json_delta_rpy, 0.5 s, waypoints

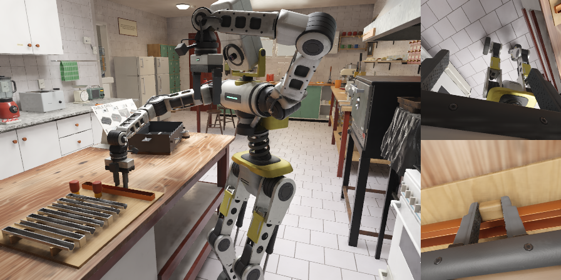R 537 -182 29, 1 -1 -100, -67 74 -1, 30. L 341 217 426, 0 0 -100, 0 -100 0, 110. Base. Camera 719 944 527, -46 -85 -27, -88 47 -1

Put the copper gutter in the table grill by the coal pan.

{"right": {"position": {"x": -1.5, "y": -1.5, "z": 28.5}, "rotation": {"roll": 0.0, "pitch": -0.3, "yaw": -0.2}, "grip": 0.00}, "left": {"position": {"x": 0.0, "y": 0.0, "z": -0.1}}}
